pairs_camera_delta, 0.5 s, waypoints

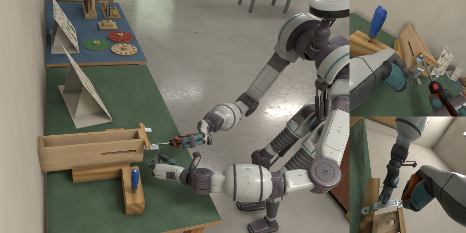R 21 112 1403, -93 24 -28, 32 12 -94, 36, tips 19 30 153, 31 85 155, 6 88 154. L -70 184 1406, -28 -30 91, 95 -19 24, 2, tips 21 -42 153, 29 -63 154, 5 -65 154. Base. Camera 1888, 13 -79 -60

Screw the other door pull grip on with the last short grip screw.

R: position x=-8 y=+0 z=-1 rotation rx=-0.5 ry=+0.3 rz=-0.3 grip=-16 thumb thumb_x=+5 thumb_y=+28 thumb_z=-7 index index_x=-1 index_y=-16 index_z=-5 middle middle_x=+0 middle_y=-10 middle_z=-2 | L: position x=-3 y=+2 z=+2 rotation rx=+0.0 ry=+0.1 rz=-0.1 grip=-2 thumb thumb_x=+3 thumb_y=-23 thumb_z=-8 index index_x=+0 index_y=+14 index_z=-6 middle middle_x=+1 middle_y=+6 middle_z=-3 | base forward=+0 left=+0 turn_left=+0.0
